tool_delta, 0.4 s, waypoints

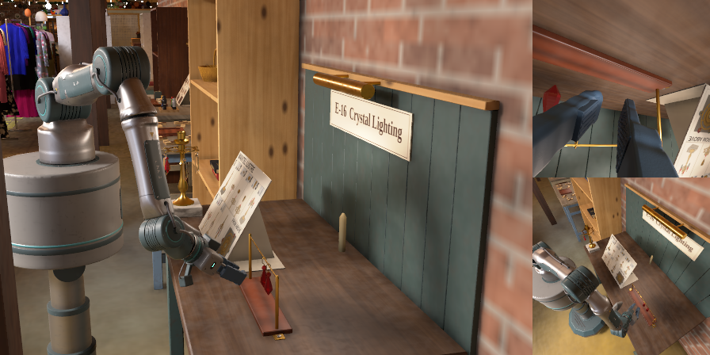R -79 584 1402, 59 59 55, -58 -18 80, 23. Base. Camera 681, 0 24 97, 100 0 0

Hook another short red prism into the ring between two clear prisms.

R510411478503513472499 B500500500
